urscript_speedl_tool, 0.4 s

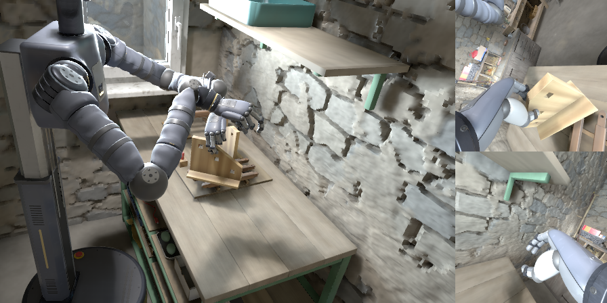R 133 499 990, 56 82 13, 80 -49 -36, 33, tips 15 23 124, 23 71 126, 6 71 125, -10 40 66, -21 39 60. L 32 680 1150, 25 97 -7, 21 2 98, 13, tips 16 -33 124, 24 -61 126, 7 -61 125, -10 -43 56, -22 -42 51. Base. Camera 907, 6 51 86, 99 -12 0

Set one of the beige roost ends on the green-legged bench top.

speedl(in_tool([0.000, 0.000, 0.000, 0.00, 0.00, 0.00]), a=5) # right
rq_move(167) # right
set_thumb([0.000, 0.000, 0.000]) # right
set_index([0.000, 0.000, 0.000]) # right
set_middle([0.000, 0.000, 0.000]) # right
set_ring([0.000, 0.000, 0.000]) # right
set_little([0.000, 0.000, 0.000]) # right
speedl(in_tool([-0.033, -0.076, 0.027, 0.18, 0.01, 0.68]), a=5) # left
rq_move(255) # left
set_thumb([0.000, 0.000, 0.000]) # left
set_index([0.000, 0.000, 0.000]) # left
set_middle([0.000, 0.000, 0.000]) # left
set_ring([0.000, 0.000, 0.000]) # left
set_little([0.000, 0.000, 0.000]) # left
set_base([0.000, 0.000, 0.000])
